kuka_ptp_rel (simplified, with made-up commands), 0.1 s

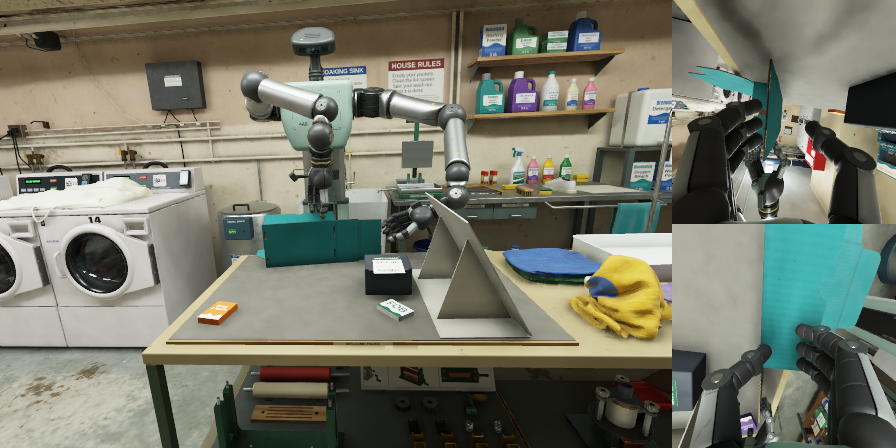R joints 98 -7 -117 65 -75 28 -38, 520 37 1010, -20 -7 -98, -92 -33 21, 28, tips 0 -24 145, 23 22 147, 0 22 147, -23 22 147. L joints 70 57 -112 72 -16 56 -46, 530 255 926, 3 -88 -47, 99 8 -10, 50, tips 0 34 145, 23 -33 147, 0 -33 147, -23 -33 147. Torso joints 859. Base. Camera 1567 146 1222, -97 -6 -24, -5 100 -4

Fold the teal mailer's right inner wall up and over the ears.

R: PTP_REL {A1 -0.01, A2 0.11, A3 0.00, A4 0.05, A5 0.02, A6 -0.02, A7 -0.06}
L: PTP_REL {A1 0.03, A2 -0.04, A3 0.00, A4 0.04, A5 -0.03, A6 -0.09, A7 0.04}
L: GRIP(49.8)
